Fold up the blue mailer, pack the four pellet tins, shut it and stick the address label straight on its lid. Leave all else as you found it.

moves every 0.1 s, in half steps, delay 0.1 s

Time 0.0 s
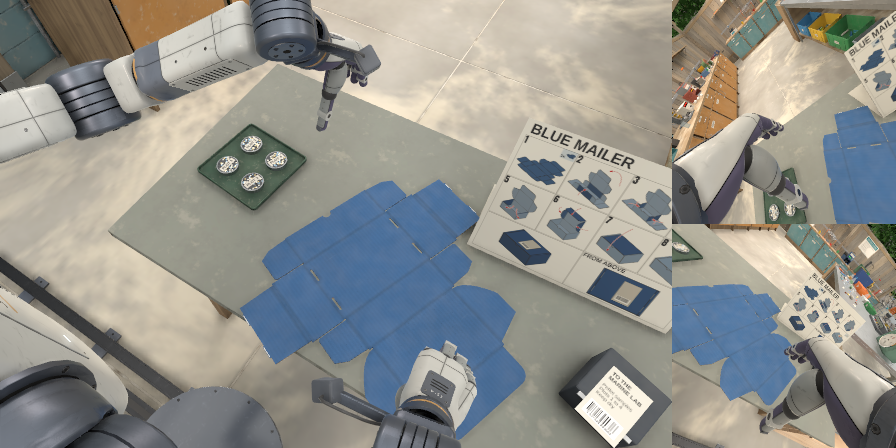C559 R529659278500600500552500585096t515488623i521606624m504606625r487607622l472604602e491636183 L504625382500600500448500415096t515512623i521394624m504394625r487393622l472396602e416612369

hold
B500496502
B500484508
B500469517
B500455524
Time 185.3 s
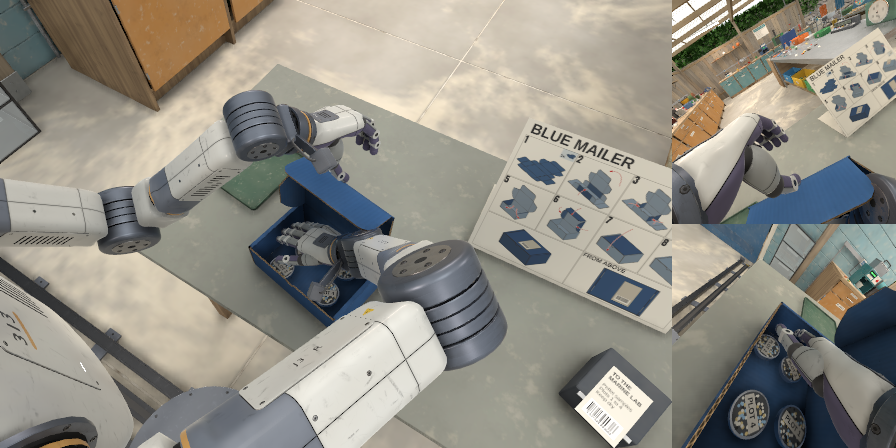C559 R490711350495600502427495568031t562600576i526641600m504650606r483643600l461620589e527600288 L511645368531595504434524429052t515487624i521420625m504420625r488419621l473417609e414657346

Rt492488514i502486513m500420515r503445523l502478516
Rt483483516i502474520m501395475r506402498l511434515
Rt478485511i502479514m501423440r507409455l517417480
Rt483489505r499451442l513441455
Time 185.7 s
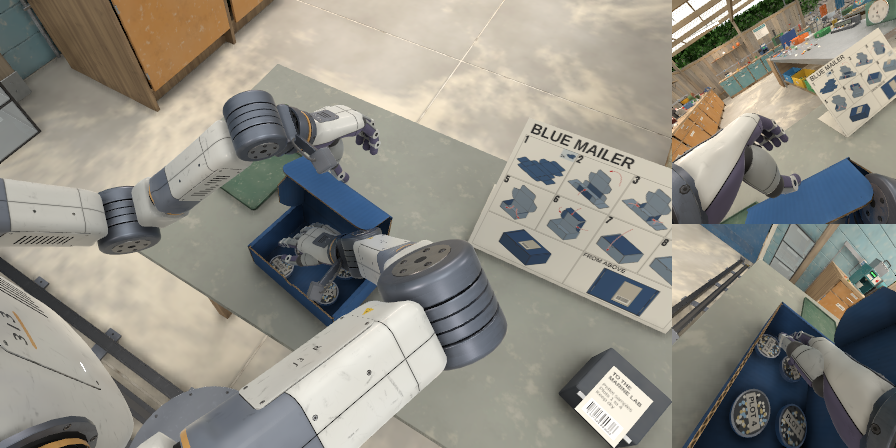C559 R490711350495600502427495568000t551590589i529627612m504569620r491585620l465595604e527600288 L511645368531595504434524429052t515487624i521420625m504420625r488419621l473417609e414657346

Rt490494502i500492504r500490464l508481456
Rt496497500m500500494r502501486l503500480
Rt499497501m500500498r501501494l501502494
R497500500t500498500
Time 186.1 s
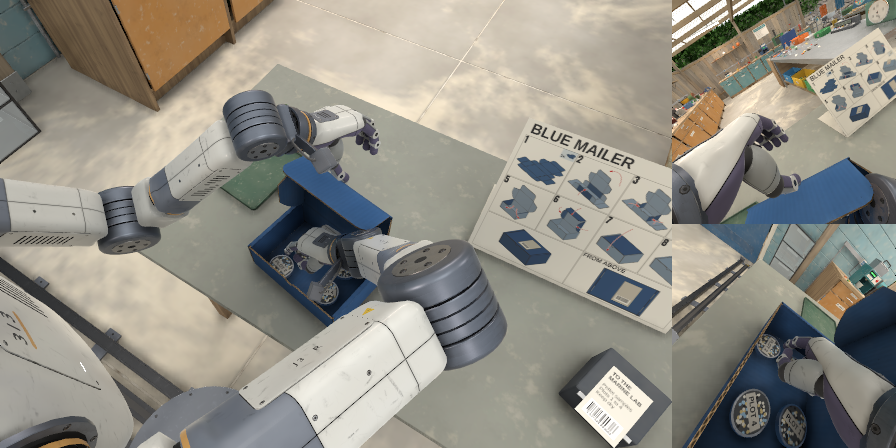C559 R490711350495600502427495568000t533580594i529611621m505540565r490537563l478537556e527600288 L511645368531595504434524429052t515487624i521420625m504420625r488419621l473417609e414657346

R493502501499498498500l500500499e498504501
R482502499498496497500r500500499e495504507
R472502499498494494500e488494514
R459502499497492492500e480492526
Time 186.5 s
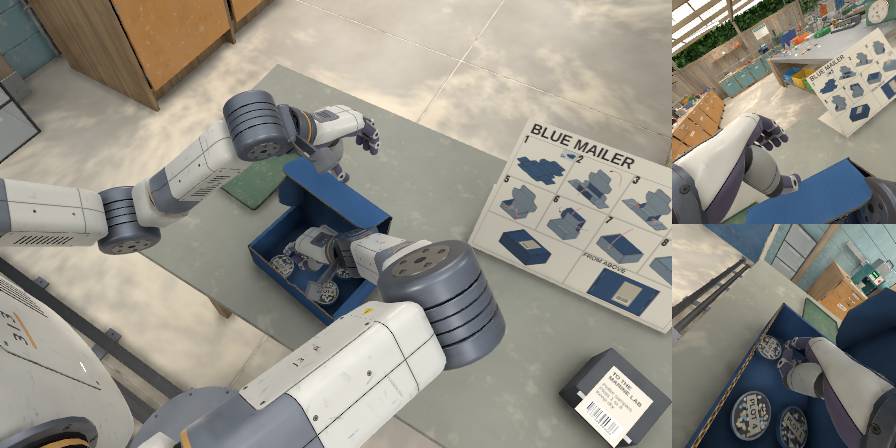C559 R488711350496600501426496567000t533578594i529610622m505540564r490537559l478537555e527600288 L511645368531595504434524429052t515487624i521420625m504420625r488419621l473417609e414657346

R454504500495492491500 L498500501
R459510499495492491500
R472516499
R486522498499498498500
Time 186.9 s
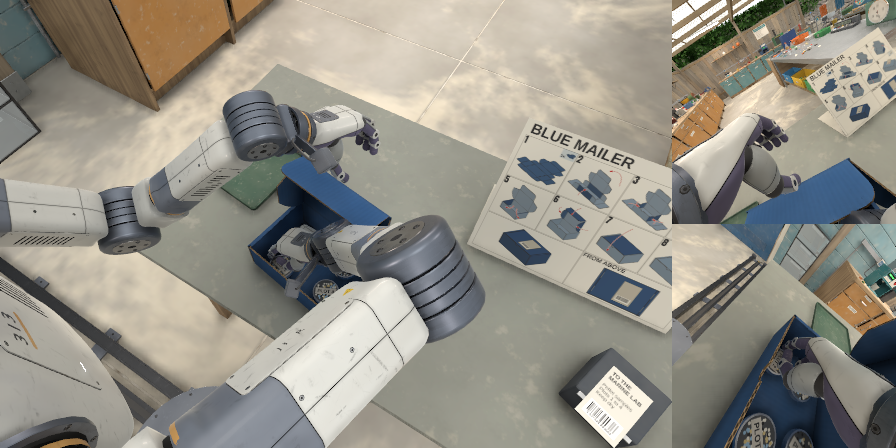C559 R479713350502600498422503562000t533578594i529610622m505540564r490537559l478537555e520598295 L510645368531595504434524429052t515487624i521420625m504420625r488419621l473417609e414657346

R498522497
R507516492499498498500
R512508486
R518500484498500497500
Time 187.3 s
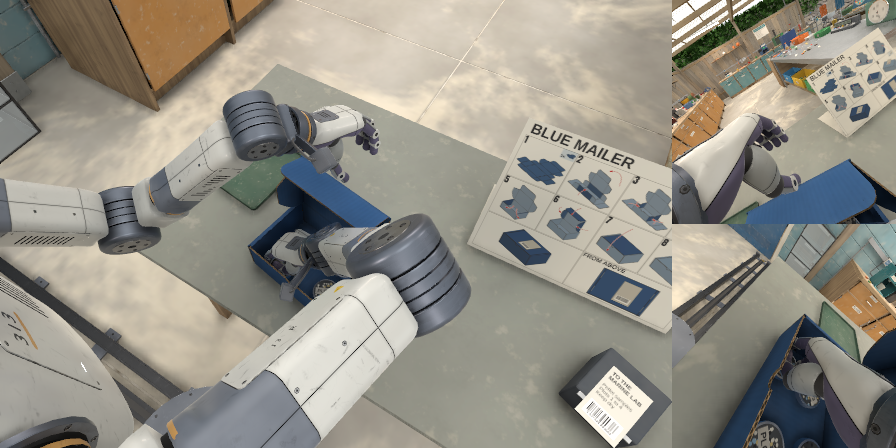C559 R479716349503600498421504562000t533578594i529610622m505540564r490537559l478537555e520601295 L511645368531595504434524429052t515487624i521420625m504420625r488419621l473417609e414657346

R519498482i500500499
R520498484498504497500
R520498487499508498500i500499500
R520498490500514500500
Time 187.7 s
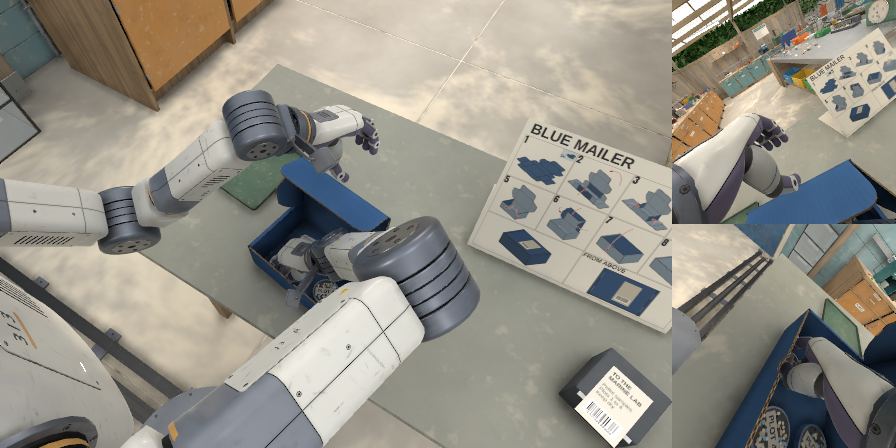C559 R482716345505600496422506562000t533578594i529610621m505540564r490537559l478537555e522599294 L511645368531595504434524429052t515487624i521420625m504420625r488419621l473417609e414657346

R517500492501518502500
R515502496501518502500
R512502499500514500500
R504500499500508500500
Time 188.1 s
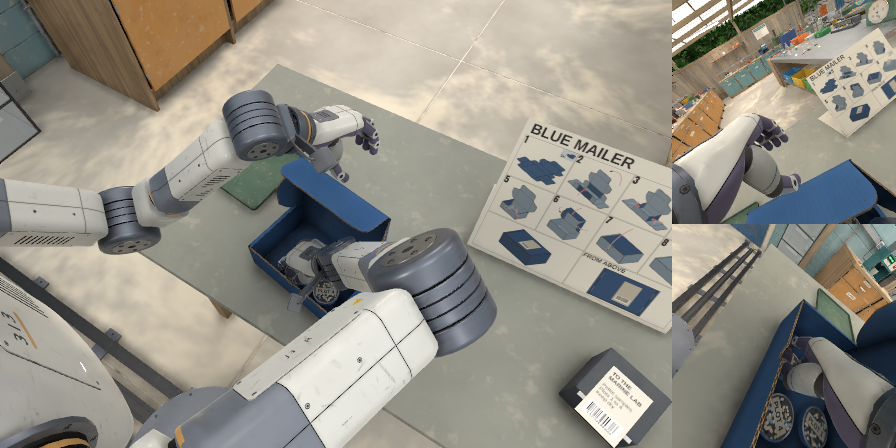C559 R486716344504600496429505571000t533578594i529610621m505540564r490537559l478537555e525599290 L511645368531595504434524429052t515487624i521420625m504420625r488419621l473417609e414657346

hold
R500500500
hold
hold
R499494498
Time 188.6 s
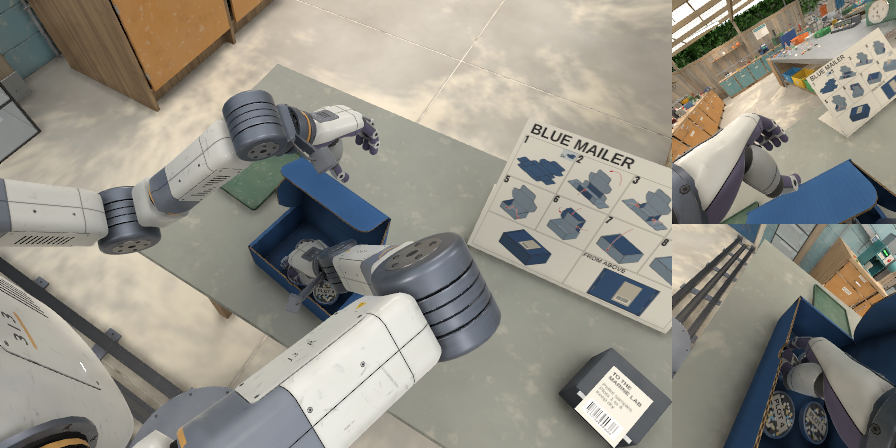C559 R487716344504600496432505573000t533578594i529609621m505540564r490537559l478537555e526599289 L511645368531595504434524429052t515487624i521420625m504420625r488419621l473417609e414657346

R498486494500502500500
R499470488500504500500
R498456481501508502500
R501436472502516503500
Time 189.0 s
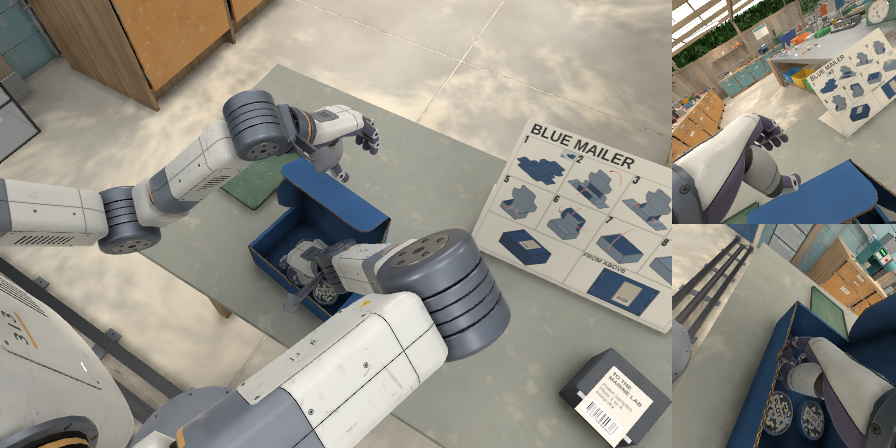C559 R486712342504600496433505574000t533578594i529609621m505540564r490537559l478537555e527596289 L511646368531595504434524429052t515487624i521420625m504420625r488419621l473417609e414657346

R502424460504524505500
R507424444506526508500
R513434426506528511500
R521458404507526515500
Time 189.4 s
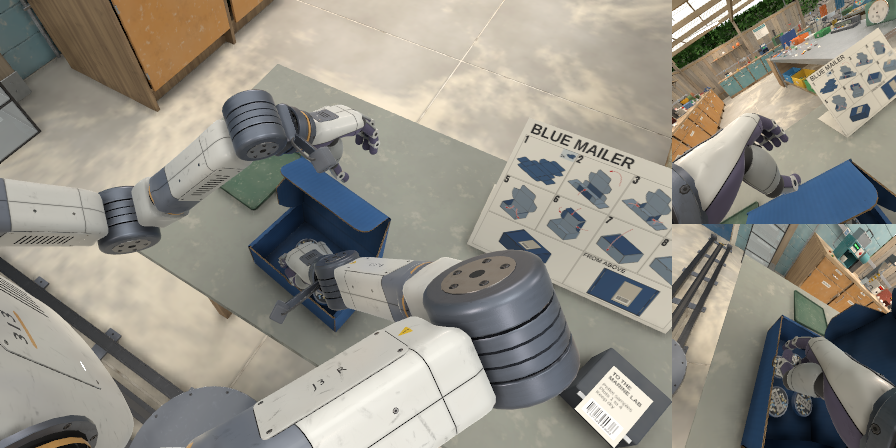C559 R487697333499600500446500584000t533578594i529609621m505540564r490537559l478537555e534586278 L510646368531595503434524429052t515487624i521420625m504420625r488419621l473417609e414657346

R526478388508522519500
R529492375507520522500
R529494372507520522500
R529494372506520521500
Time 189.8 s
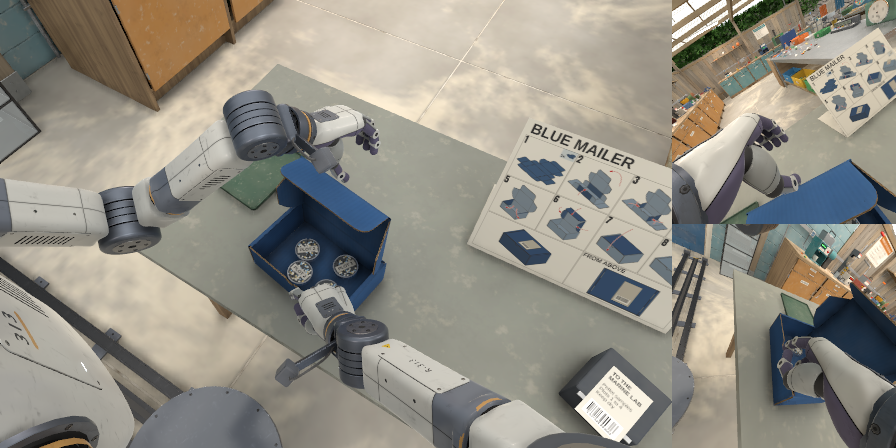C559 R492692310486599506462489592000t533578594i529609621m505540564r490537559l478537555e545590243 L511646368531595503434524429052t515487624i521420625m504420625r488419621l473417609e414657346

R529496372506518521500
R530496380507518522500
R532496396507520522500e433510341
R544498453507520522500e454514409
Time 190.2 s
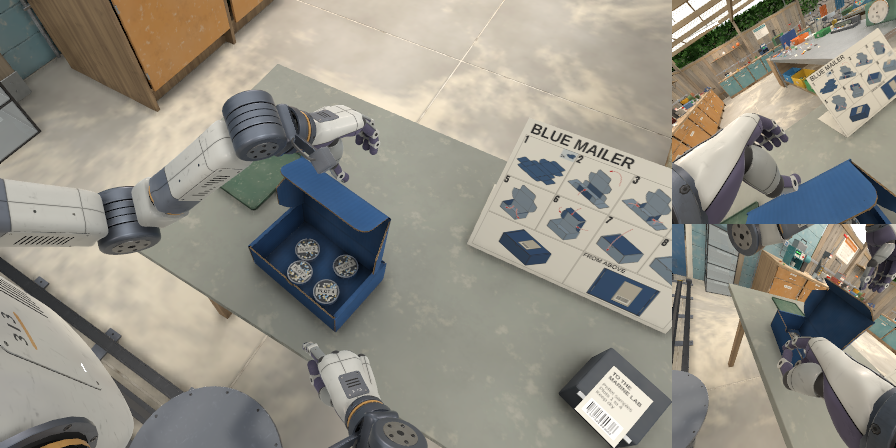C559 R497691285473595515477479595000t533578594i529609621m505540564r490537559l478537555e539595203 L511645368531595504434524429052t515487624i521420625m504420625r488419621l473417609e414657346

R554500514505520522500
R563500573507520522500
R566500603507518522500
R566500613507520522500
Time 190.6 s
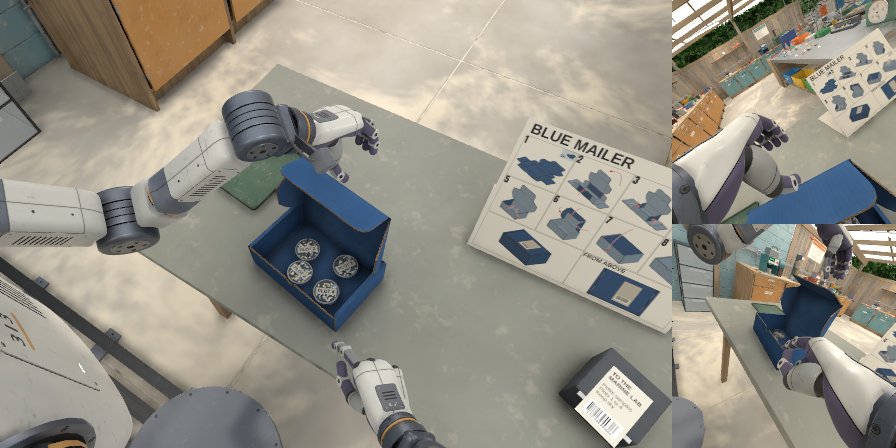C559 R508690290461589524494471596000t533578594i529609621m505540564r490537559l478537554e535599195 L511645368531595504434524429052t515487624i521420625m504420625r488419621l473417609e414657346

R564498610506520521500
R561498607508520519500
R557496605508520519500
R526498579506514513500
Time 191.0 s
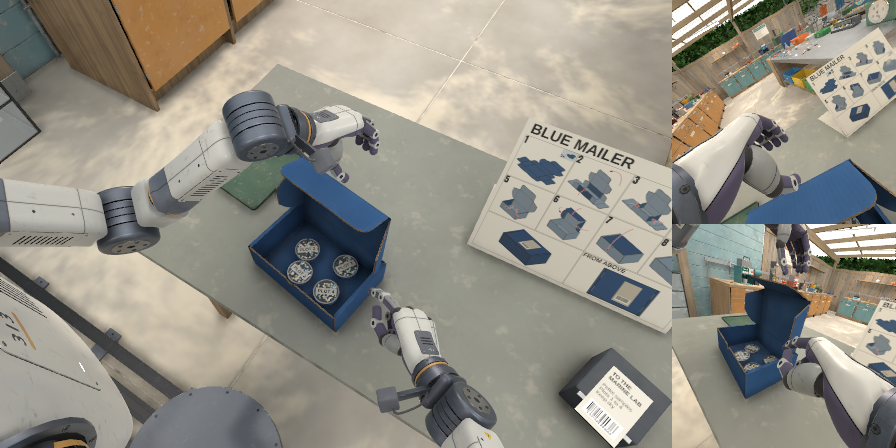C559 R521689313452581534512467594000t533578594i529609621m505540564r490537559l478537554e540606210 L511645368531595504434524429052t515487624i521420625m504420625r488419621l473417609e414657346

R494500551503508508500
R466500532502504503500
R453498524
R454498531i500501500
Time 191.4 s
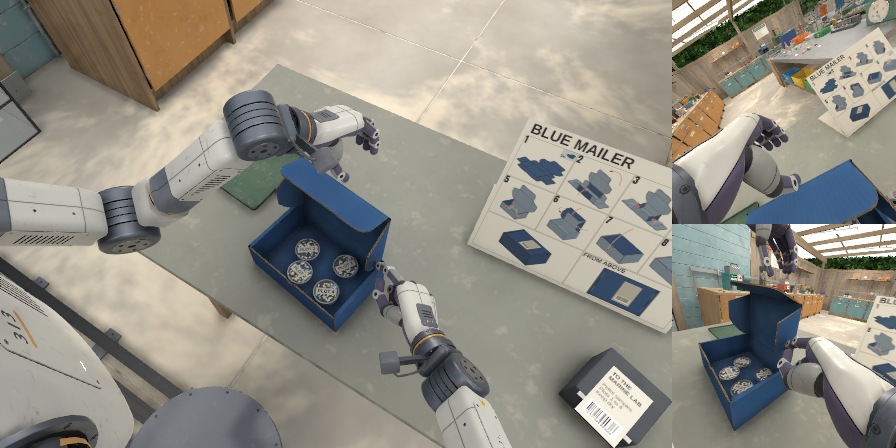C559 R519689323449577539519466592000t533578594i529609621m505540564r490537559l478537554e541612218 L511645368531595504434524429052t515487624i521420625m504420625r488419621l473417609e414657346

R463500534
R493502511
R521502478
R548500454
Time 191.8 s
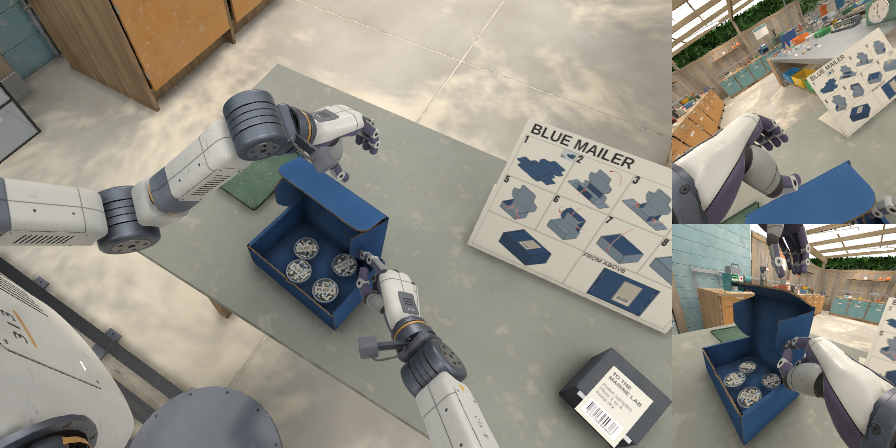C559 R514689327449577539519466592000t533578594i529610621m505540564r490537559l478537554e540615221 L511646368531595503434524429052t515487624i521420625m504420625r488419621l473417609e414657346

R559500446 L500498497
R566500448
R564502455
R545502467
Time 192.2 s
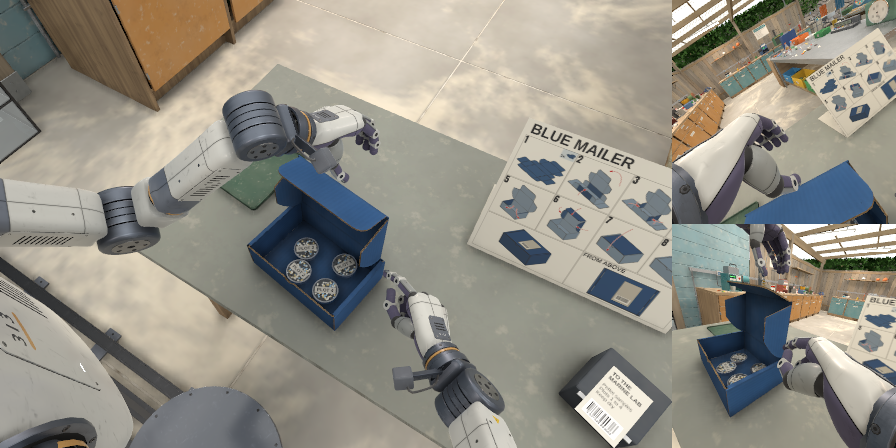C559 R526689317449577539519466592000t533578594i529610621m505540564r490537559l478537554e540610215 L511645368531595504434524429052t515487624i521420625m504420625r488419621l473417609e414657346

R528500478
R514500489
hold
hold
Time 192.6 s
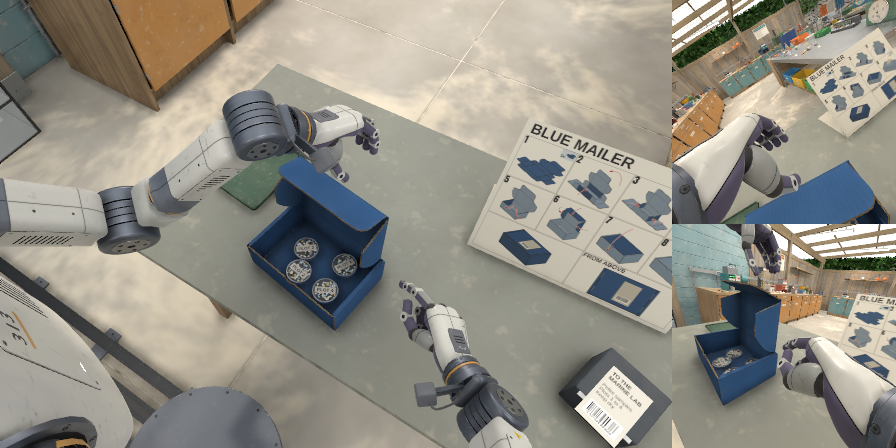C559 R531689313449577539519466592000t533578594i529610621m505540564r490537559l478537554e540608213 L511645368531595504434524429052t515487624i521420625m504420625r488419621l473417609e414657346

R498500501
hold
Rt500498502
Rt499485515i498499501m500498511r500498504l500500501
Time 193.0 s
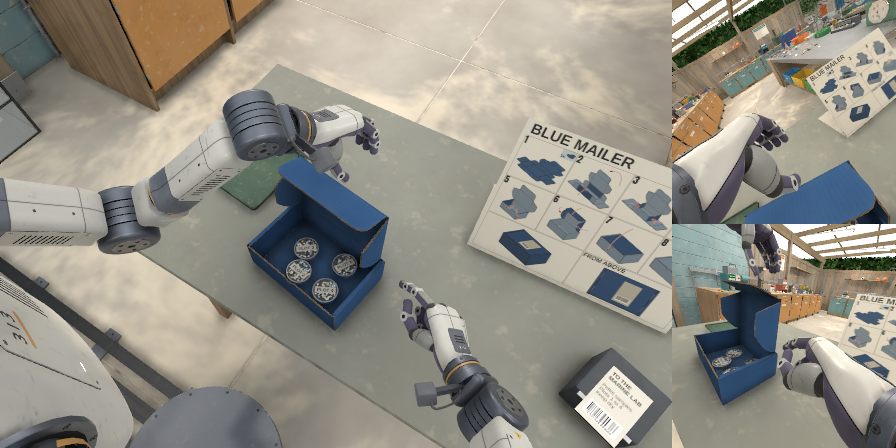C559 R531689313449577539519466592000t533578594i529610621m505540564r490537559l478537554e540608213 L511645368531595504434524429052t515487624i521420625m504420625r488419621l473417609e414657346

Rt494456530i495497502m500510540r499499528l502495511
Rt489429529i493496503m499541557r498526557l500506540
Rt486432515m499565546r497563556l496540552
Rt488451499m499555520r498564533l493571533
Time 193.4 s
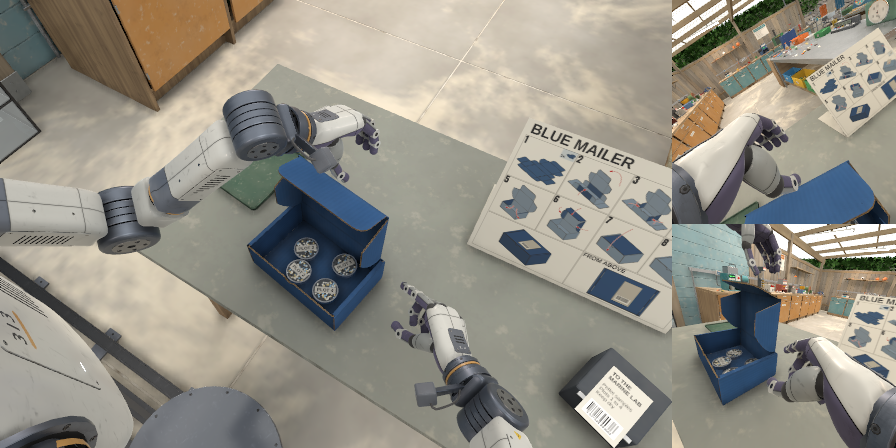C559 R531689313449577539519466592046t525524628i523608623m505561616r489546605l477534583e540608213 L511645368531595504434524429052t515487624i521420625m504420625r488419621l473417609e414657346

Rt492475495l495557509
Rm500511499r500517498l496530493
Rr500509498l499510495
Rm500502500
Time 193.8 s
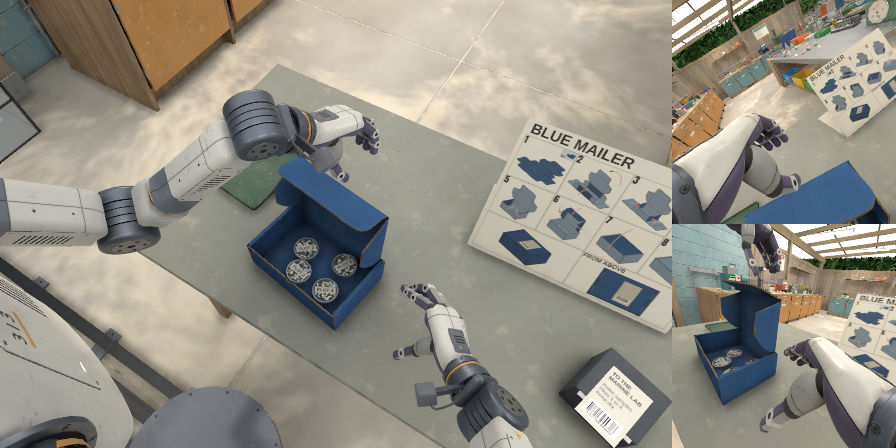C559 R531689313449577539519466592096t515488623i521604625m504605625r488602623l472601604e540608213 L511645368531595504434524429052t515487624i521420625m504420625r488419621l473417609e414657346

Rl500502499 L496504501498500501500e496500508
L490508503497498502500e488498517
L481518508495498504500e477496529
L473526511494498505500e466496534
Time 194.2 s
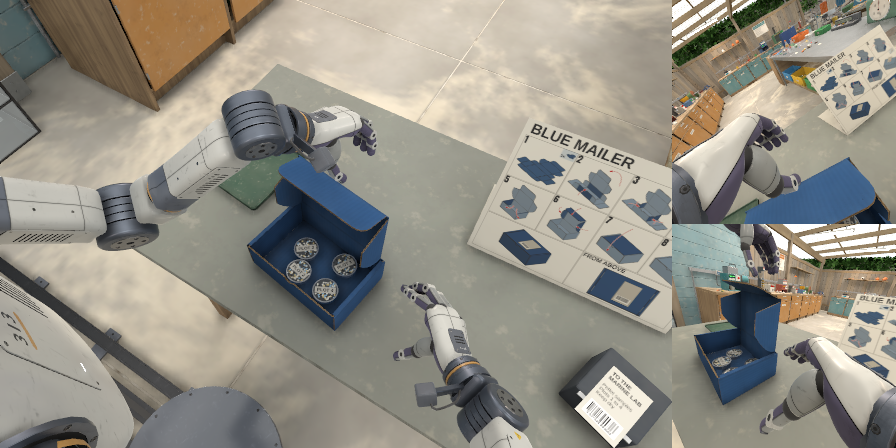C559 R531689313449577539519466592096t515488623i521604625m504606625r487606622l472605602e540608213 L509646368530595503434522428052t515487624i521420625m504420625r488419621l473417609e413657347

L465534510492498509500e460498537
L459536507490498510500e457496536
L458536492487498510500e456492537
L459534477486500511500e458490538
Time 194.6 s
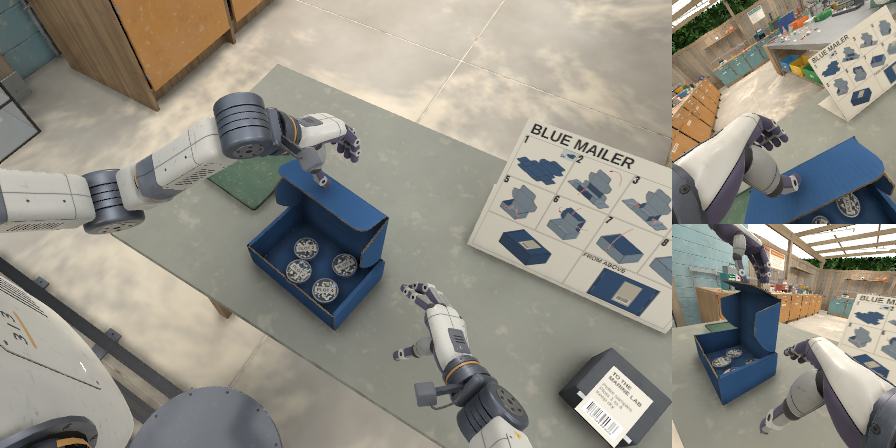C559 R531689313449577539519466592096t515488623i521604625m504606625r487606622l472605602e540608213 L502653370524597497434514426052t515487624i521420625m504420625r488419621l473417609e405656354

L462534464484500512500e470496521
L463536460484500515500
L465540459484500515500
L466542460482500516500
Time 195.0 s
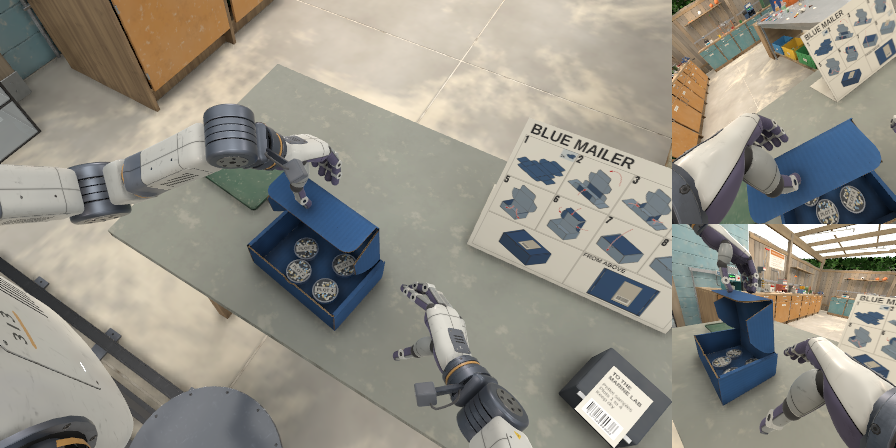C559 R531689313449577539519466592096t515488623i521604625m504606625r487606622l472605602e540608213 L493661362515598487434500425052t515486624i521420625m504420625r488419621l473417609e398655359

L470544465484500515500
L472546468487500510500
L474548470498500501500
L475544471511500491500
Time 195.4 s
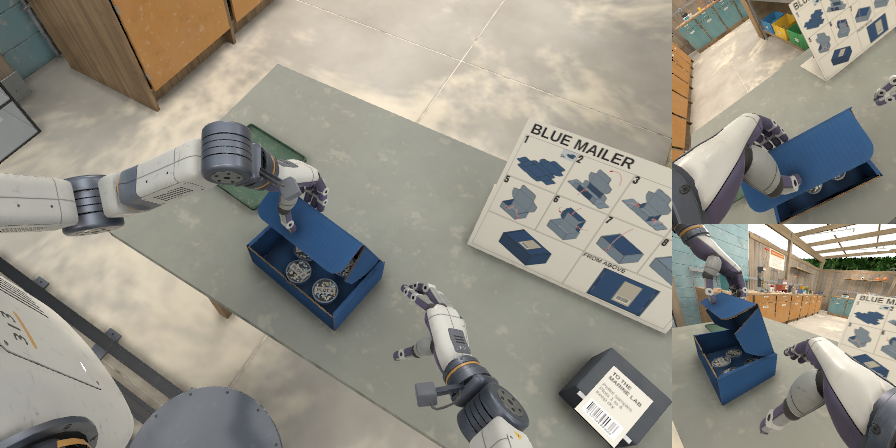C559 R531689313449577539519466592096t515488623i521604625m504606625r487606622l472605602e540608213 L487669355507597477435488425053t515488624i521420625m504419625r488419621l473417609e395659355

L477542475522500483500m500502501e434528468
L481542479525500477500t500496500i500502500m500501500l500505500e428528463
L483544485529500475500t500491500i500504500m500502500
L487546487529500475500
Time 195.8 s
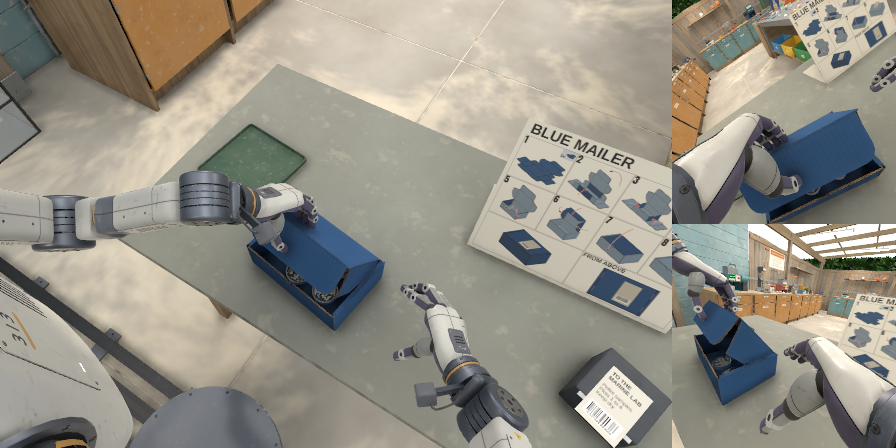C559 R531689313449577539519466592096t515488623i521604625m504606625r487606622l472605602e540608213 L483678350520598492434507425054t515488624i521420625m504418625r488419621l473420609e383664349

L487548487530500474500r500501500
L486550486529500475500t500496499
L486544486527502476500t500498499i499500500m500501500
L486540486525502477500t500499500
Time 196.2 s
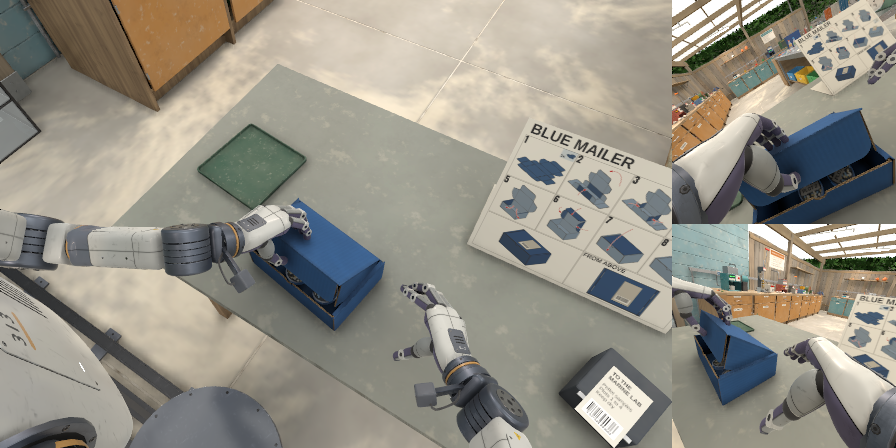C559 R531689313449577539519466592096t515488623i521604625m504606625r487606622l472605602e540608213 L481686348537592512438534429049t515485624i521422625m504419625r488419621l473422609e369668341

L490528490518500484500i500499500
L494516492509500493500t499500500m499500500r500499500
hold
L500504500502500499500t499500500m500501500
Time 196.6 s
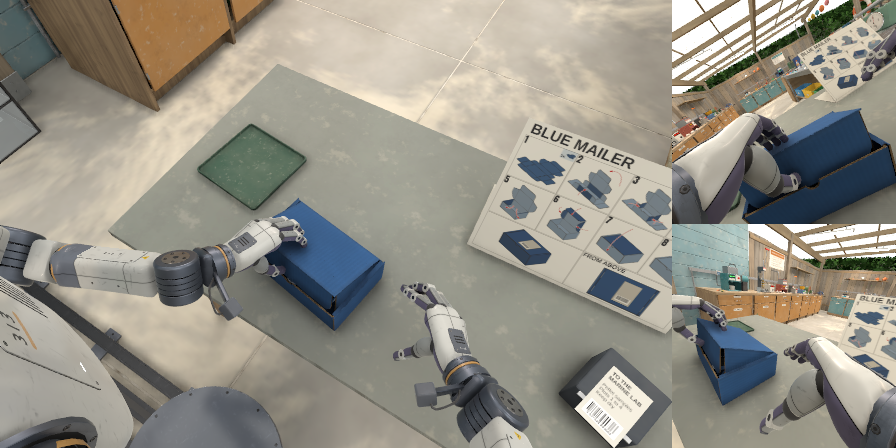C559 R531689313449577539519466592096t515488623i521604625m504606625r487606622l472605602e540608213 L479690346545587521441547434052t515486624i521420625m504418625r488418621l473422609e361668335

hold
hold
hold
R508502494502504499500t500510502i500489501m500489500r500489500l500492504 L500500500498500504500t500499500m500501500
R517502486503508495500t500512502i500488501m500488500r500488500l500491505 L502500499496500508500t500499500i499500500m499500500
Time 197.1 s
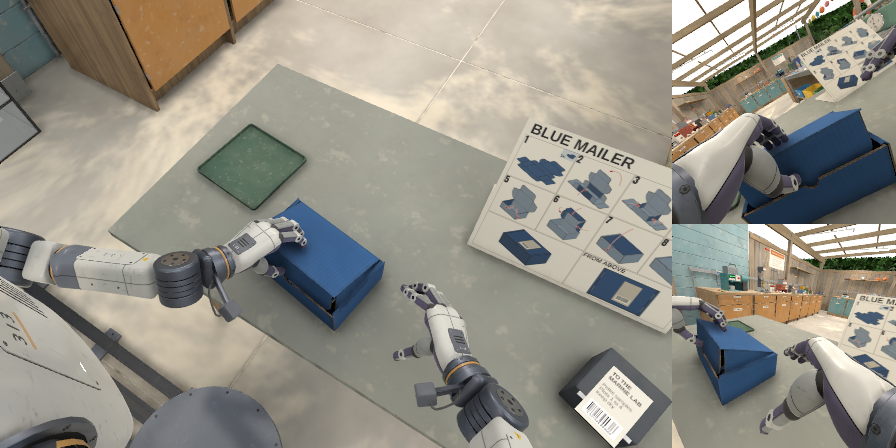C559 R531689313449577539519466592096t515488623i521604625m504606625r487606622l472605602e540608213 L479691346546586521441547434053t515487624i521420625m504418625r488418621l473422609e360668335

R532504472507512489500t500515501i500488500m500488500r500489500 L505500496493498513500t500502500i500498500m500498500r500498500l500498500
R544506463510518487500t500511500i500491499m500488500r500488500l501493503 L507502492488496520500t500502500i500497500m500498500r500497500l500497500
R558510451513524484500t500509500i500490500m500488500r500488500l501490503 L509502488483494526500t500502500
R566510445515528483500t500510500i500488500m500488500r500488500l500489502 L509504488481496530500r500499500e557504504
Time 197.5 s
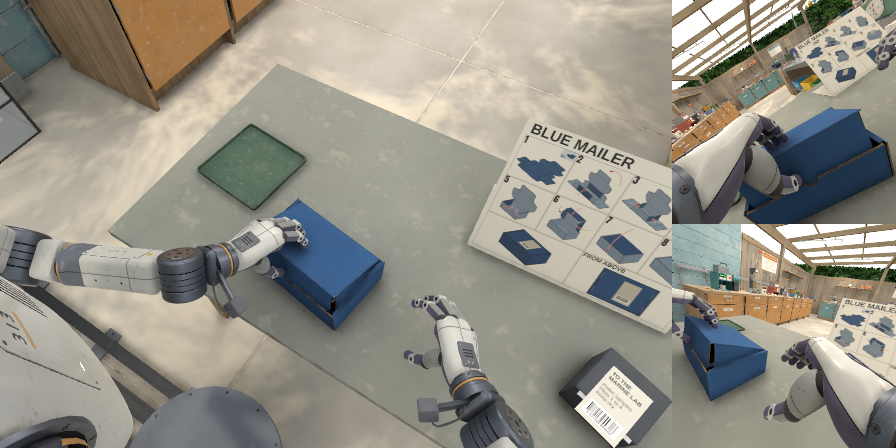C559 R537690308458578546524460589071t515504625i521589626m504591625r488592622l472595607e538609207 L479691345538591518439539431057t515488624i521418625m504415625r488417621l473420609e364669335

R569510443515528480500t500510500i500495500m500495500r500495500l500493501 L507508489481498530500r500501500e555502508
R571512442517528479500i500495500m500495500r500495500l500496500e481506466 L505510493477498529500r500501500e550500509
R568510444517528479500t500500499m500498500l500496500 L502514496473498527500
R569510446517530479500t501506499i500493499m500495499r500497500l500496500 L500518500473500524500m501503500
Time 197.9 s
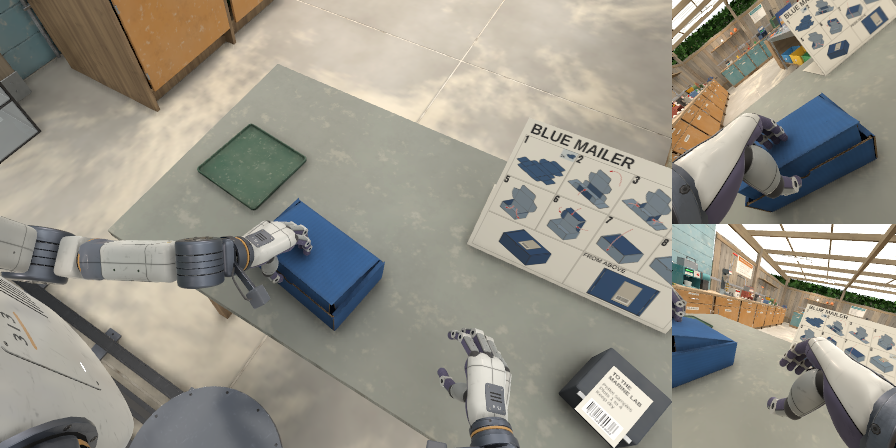C559 R552692297478576561534448578050t515515625i521579626m504581625r488581622l473584609e533611197 L480692343518598505435515426059t515490624i521417625m504413625r488416621l473419609e375670336

R568512444515528480500t500502500i500498500m500499500 L499522498478500520500
R568512444515528480500t500510499i500496499m500497499 L499522498486500514500m500504500
R568512444515528480500t500499500i500503500m500500501 L500516500492500506500
R568512447515530480500t500497500 L500510500497500502500
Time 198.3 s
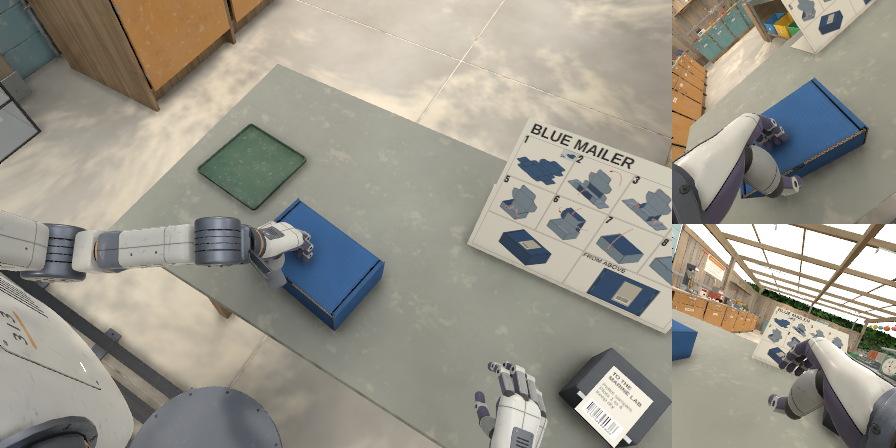C559 R567694286502570571540434564042t515519624i521575625m504577625r488578622l472580609e530614194 L479696342504599489434494425058t515490624i521417625m505415625r488416621l473419609e381669337

R568512447515530480500m500501500 L497512500
R569514448515528480500 Lm500501501
R570514447515528478500
R568514451515528480500e490548526
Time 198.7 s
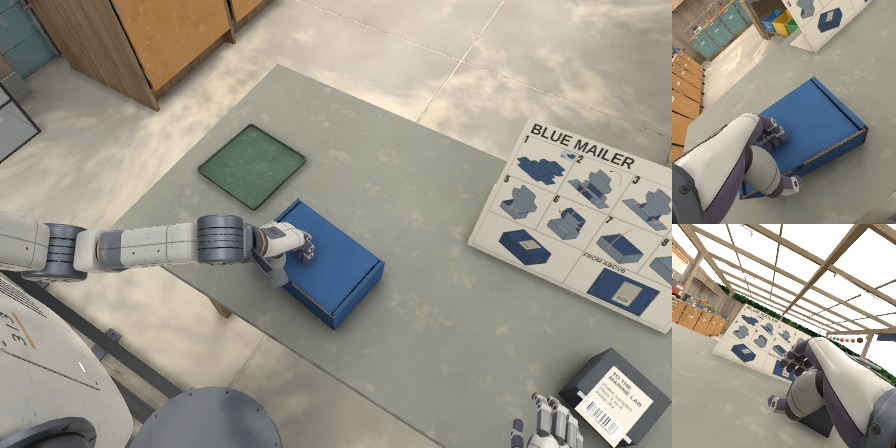C559 R584696273530558576541421545046t515516624i521577625m504577625r488578622l472580609e527624196 L480696342503599489434494425058t515490624i521417625m504416624r488416621l473419609e381669337

R563514458514526482500e490548533 Lm500500501
R562514469513524484500
R550516489507516489500 Lm499500502
R536516507 Lm499499502
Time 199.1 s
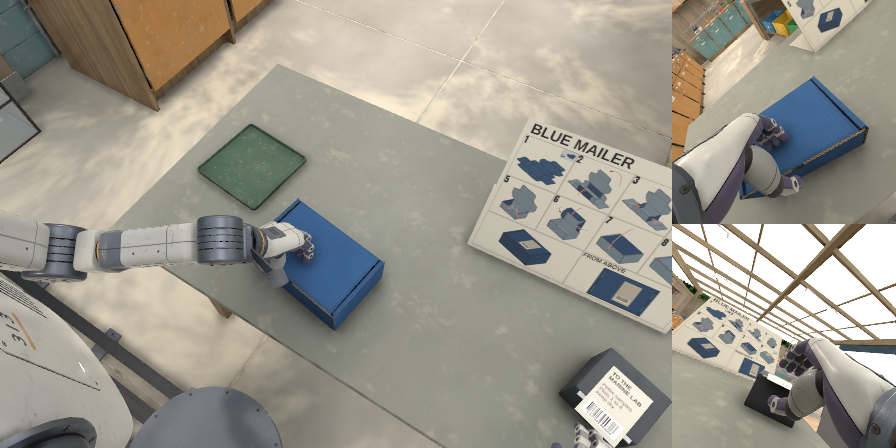C559 R597698265548547574538413531046t515516624i521577625m504577625r488578622l472580609e526631201 L480696342503599489434494425058t515490624i521417625m504416624r488416621l473419609e381669337

R525510516
R516508513 L497510500
hold
Lm500498502
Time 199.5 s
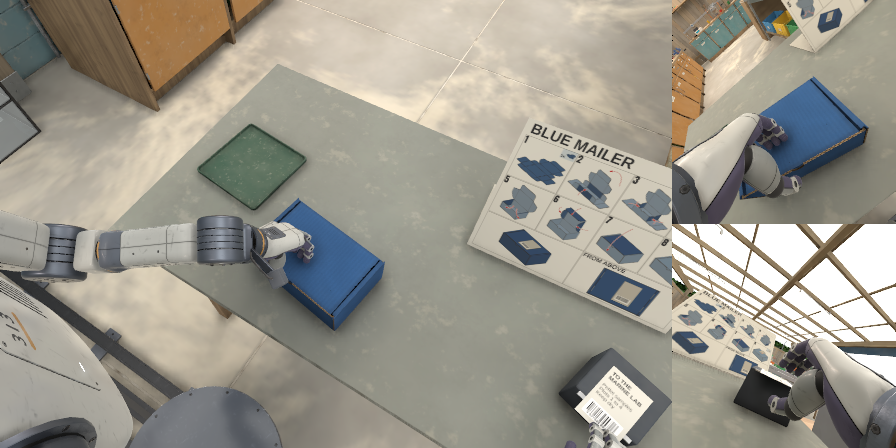C559 R602700267551546573537412530046t515516624i521577625m504577625r488578622l472580609e525637208 L480696342503599489434494425058t515490624i521417625m504416625r488416621l473419609e381669337

hold
hold
R504500505t500505500i500496500m500496500r500495500l500496500 L497506500t500488500i500511500m500512501r500512500l500507500
R509502508 L497500500m500512500
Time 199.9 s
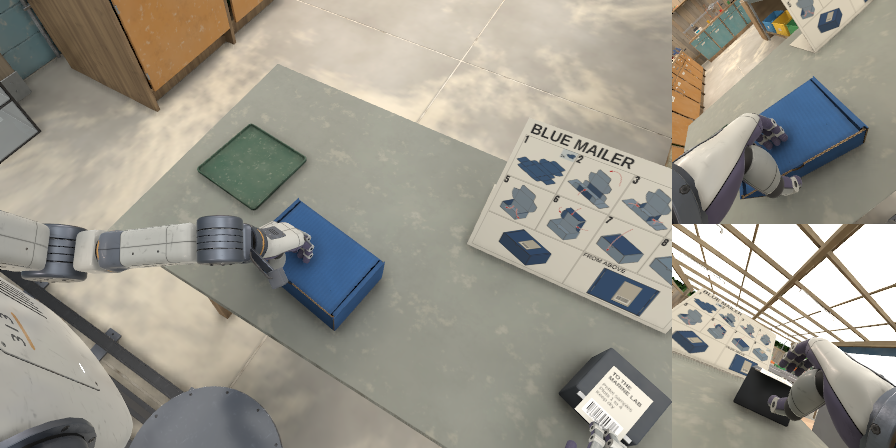C559 R602700267551546573537412530046t515516624i521577625m504577625r488578622l472580609e525637208 L479696342503599489434494425058t515489625i521418625m504416625r488417621l473419609e381669337

R516502513t500505500i500496500m500496500r500495500l500496500 L498488501t500494500i500502500m500509500r500505500l500501500
R521500517t500504500i500496500m500496500r500495500l500496500 L499472506500504500500t500494499i500503500m500501499r500503500l500502500
R527498522t500504500i500496500m500496500r500495500l500496500 L500468516502514499500t501487497i500508499m500502499
R529500523i500496500m500496500r500495500l500496500 L497476525502526499500t500498500i500504500m500503500
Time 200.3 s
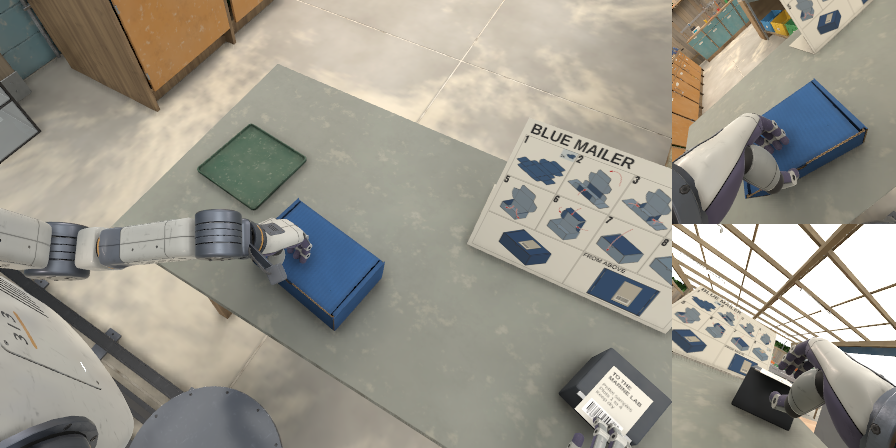C559 R606700270551546573537412530034t515522624i521571625m504572625r488571622l472574609e525639212 L479692343502599489433493426037t515478624i521426625m504426625r488427621l473425609e382669337

R522502518t500504500i500496500m500496500r500495500l500495500 L496484534502534499500t500497500i500502500m500504500
R510500510t500504500i500496500m500496500r500495500l500495500 L494490538503536500500t499506501i500498500m500501500
R504500502t500504500i500496500m500496500r500494500l500495500 L494492538504538499500
Rt500504500i500496500m500496500r500494500l500494500 L496492537504538499500i500499500
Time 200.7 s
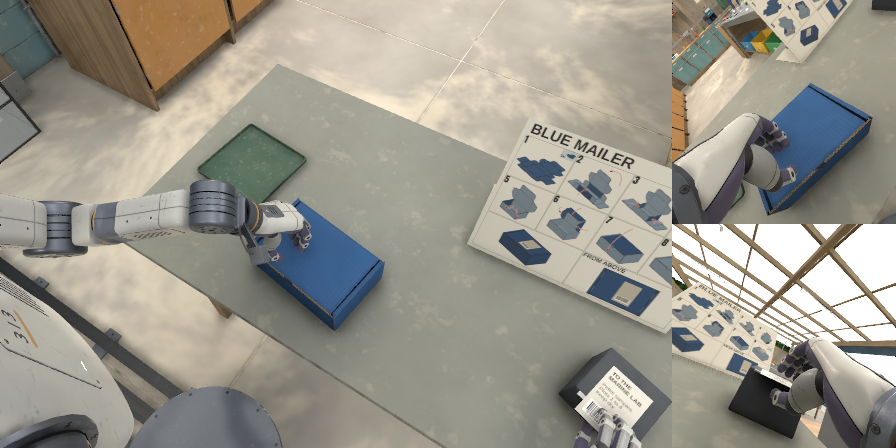C559 R610700273551546573537412530025t515527624i521566625m504567625r488564622l472568609e525642220 L478690349500600490417494444031t515475624i521430625m504429625r488428621l473426609e379666346

Rt500504500i500496500m500496500r500494500l500494500 L496490537502538499500
Rt500504500i500496500m500496500r500494500l500494500 L497490538502538499500
Rt500504500i500496500m500496500r500494500l500494500 L495492539504538499500
Rt500504500i500496500m500496500r500494500l501494500 L494492538504538499500
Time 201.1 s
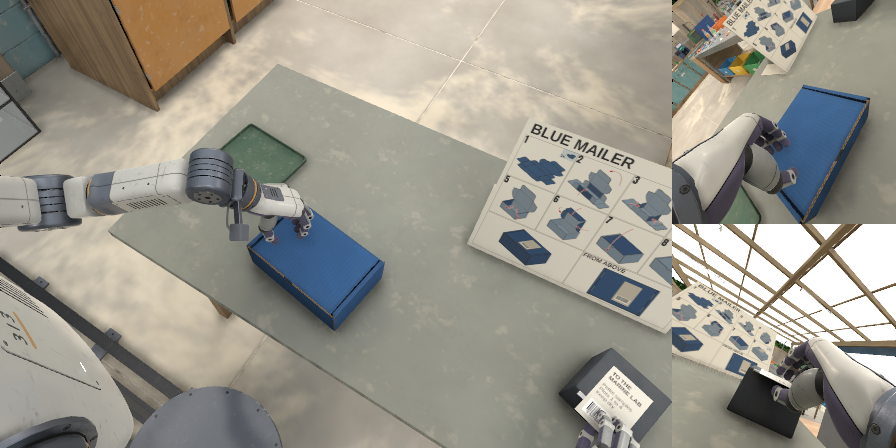C559 R610700273551546573537412530015t515531624i521562625m504562625r488557622l472561609e525642220 L477688357498600493405496469034t515478624i521429625m504429625r488428621l473426609e375660357

Rt499504500i500496500m500496500r500495500l501494500 L494492535502538499500
Rt499505500i500496500m500496500r500499499l500495500 L496490537502538499500
Rt500505500i500496500m500495500r500500499 L494492538504538499500
Rt500500499i500496500m500495500 L494492538504538499500
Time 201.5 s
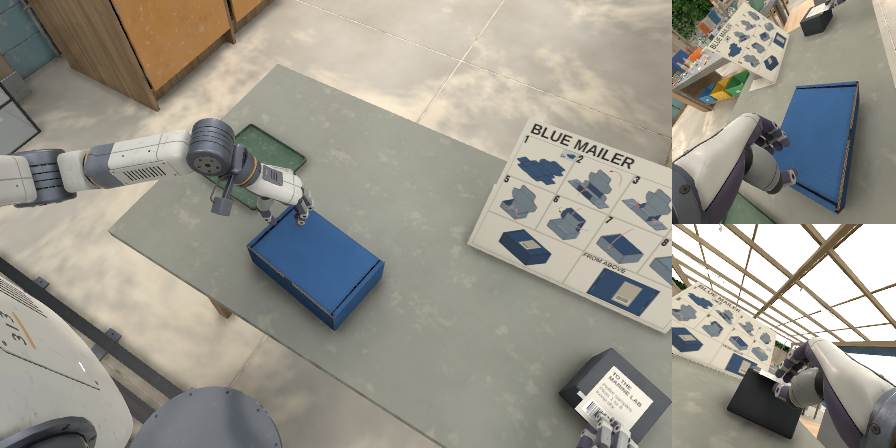C559 R610700273551546573537412530006t515536625i521557625m504557625r487554622l472554610e525642220 L476686365497600496400497496034t515478624i521429625m504429625r488428621l473426609e373653365

Rt500499500i500495500m500495500 L496492537503538500500
Rt500501500m499500500l500499500 L496490537503538500500
Rt501511498i500498499m500499499r500498499 L496492534502534499500
Rt502519494i499495497m500497498r501497499 L496494531503530498500
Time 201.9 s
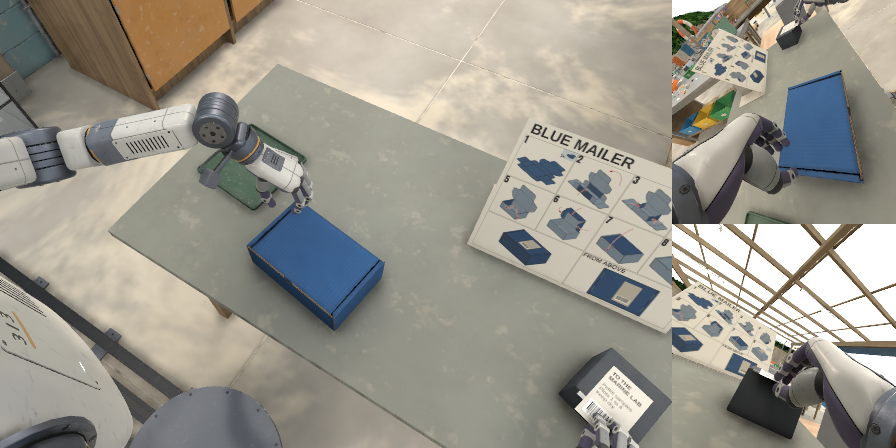C559 R610700273551546573537412530003t515536625i521552625m504555626r487555622l472552610e525642220 L475684373497600499403497523034t515478624i521429625m504429625r488428621l473426609e373647372

Rt503523491i499491496m501494497 L496496521502522499500
Rt502518492i499490495m500492496r501495498 L499496511503514500500
Rt502518493i499488495m500491496l501498500 L501500504
R500504500501500502500t502517493 L501500502500502500500
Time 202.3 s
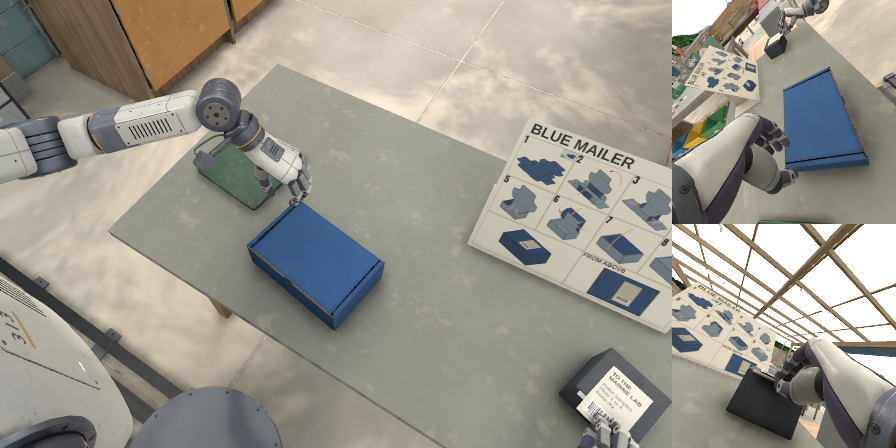C559 R610700273551545573536412530000t515541623i521552625m503555625r488554622l472552610e525642220 L474683377498600501407497536034t515478624i521429625m504429625r488428621l473426609e374644375

R500504500
Rt502517493i499490496
hold
R500502500
R500498500
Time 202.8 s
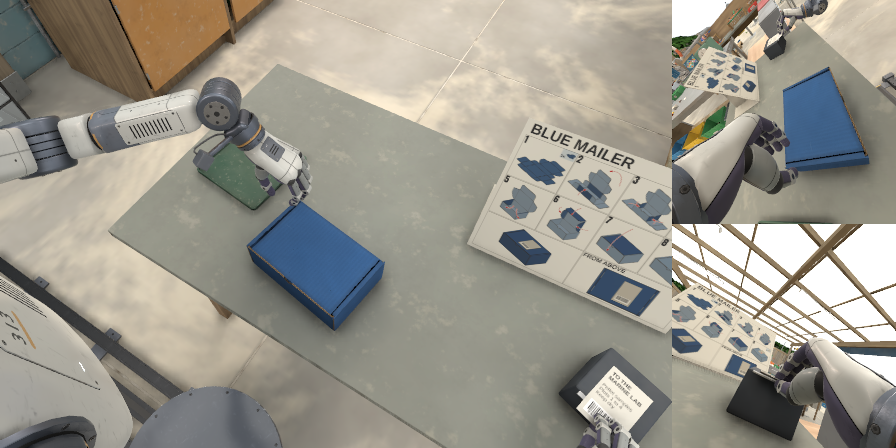C559 R610700273551545573536411529000t515541624i520552625m503555626r488554622l473550609e525642221 L474683377498600501407498536034t515478624i521429625m504429625r488428621l473426609e374644375

R501490502
R501480502
R503464500
R503450500
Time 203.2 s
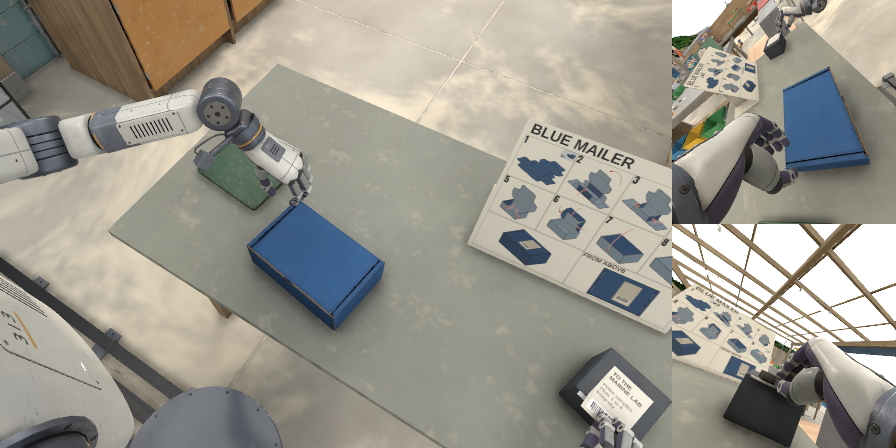C559 R610697273551545573537412529000t515542623i520552625m503553625r488552621l473550610e526639216 L475683377498600501407498536034t515478624i521429625m504429625r488428621l473426609e374644375

R504436502
R504424505i500488495 L500500500
R497422510e516434449
R484432515e511440456
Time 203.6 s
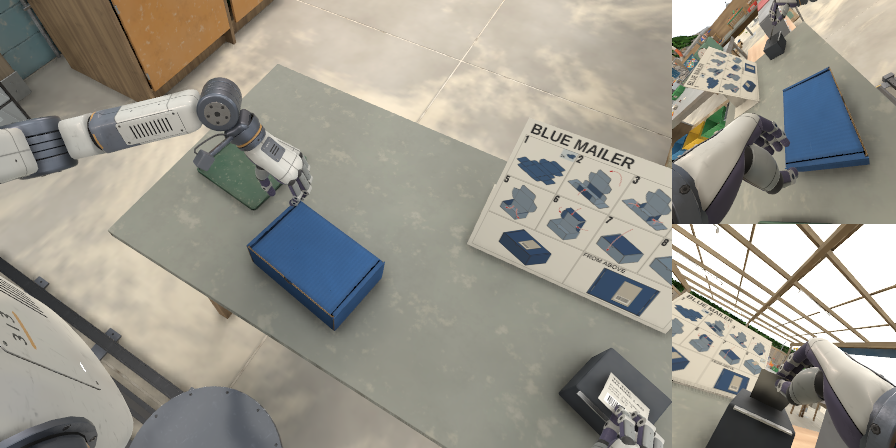C559 R611683274551546573537412529000t515542623i520552625m503553625r488550620l473550610e530628205 L475683377498600501407498536034t515478624i521429625m504429625r488428621l473426609e374644375

R463450527501498502500e503454462
R440464540t501515494r500501500e501468469
R418482552504498502500
R403494558504496502500
